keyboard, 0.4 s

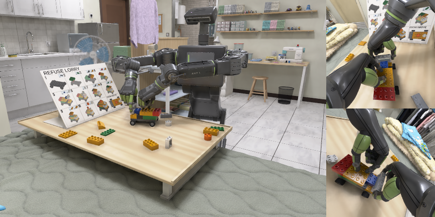R -150 338 1123, 6 100 0, -16 1 -99, 39, tips 15 10 124, 15 83 125, 6 45 63, -10 43 56, -22 42 51. L -83 329 1107, -6 93 37, 98 -1 18, 5, tips 15 -32 125, 15 -61 125, 6 -43 75, -10 -40 66, -22 -39 60. Base. Camera 529, 0 29 96, 100 0 0

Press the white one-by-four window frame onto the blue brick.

R> f7 w1 x15 L> z2
